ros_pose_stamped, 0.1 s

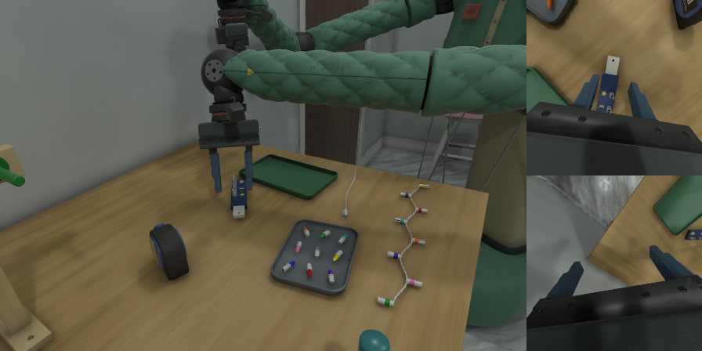R 891 -25 979, 0 0 -100, 0 100 0, 110. L 979 291 830, 8 33 -94, 97 -24 0, 49. Camera 1061 847 1132, -22 -86 -46, -96 27 -6
right_pose: {position: {x: 0.8914, y: -0.0248, z: 0.9792}, orientation: {x: 0.000, y: -1.000, z: 0.002, w: 0.001}}
right_gripper: {position: 0.1100}
left_pose: {position: {x: 0.9794, y: 0.2911, z: 0.8296}, orientation: {x: -0.775, y: -0.608, z: -0.136, w: 0.108}}
left_gripper: {position: 0.0491}

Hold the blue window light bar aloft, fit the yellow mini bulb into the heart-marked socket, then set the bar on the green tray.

right_pose: {position: {x: 0.8914, y: -0.0250, z: 0.9791}, orientation: {x: 0.000, y: -1.000, z: 0.001, w: 0.000}}
left_pose: {position: {x: 0.9673, y: 0.2571, z: 0.8233}, orientation: {x: -0.770, y: -0.615, z: -0.134, w: 0.109}}
